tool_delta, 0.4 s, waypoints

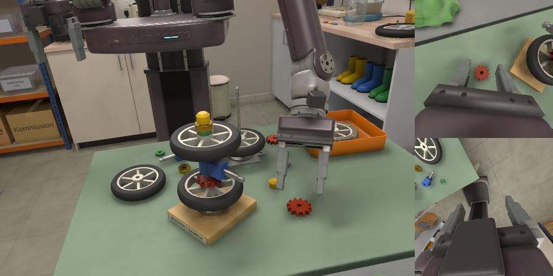R -366 133 763, 0 100 0, -99 0 13, 94. L 135 339 458, -23 76 -60, -94 0 35, 56. Camera 394, -4 45 89, 100 9 0

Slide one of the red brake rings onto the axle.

R500500500 L479500526501500500500
